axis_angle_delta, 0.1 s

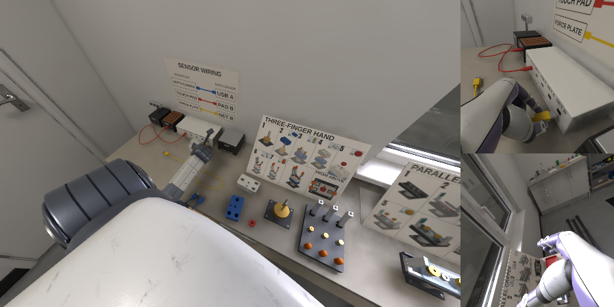R 431 -340 552, 86 -6 -50, -12 -99 -9, 96, tips 15 -12 123, 21 106 124, 4 106 125, -13 107 122, -28 104 102. L 472 530 45, 62 13 -77, 15 -99 -5, 4, tips 15 -32 124, 16 -57 125, 7 -45 62, -10 -44 55, -23 -42 50. Base. Head 39 51. Camera 110 48 686, 49 40 -77, 63 -78 0

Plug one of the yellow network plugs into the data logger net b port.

left position: 0.0 0.0 0.0; rotation: 0.00 0.00 1.00 0.2; gripper: 0.0; thumb: 0.5 -2.0 -0.7; index: 0.4 1.9 -0.8; middle: 0.0 0.0 0.0; ring: 0.0 0.1 0.1; little: 0.1 0.0 0.1
base: 0.0 0.0 0.0
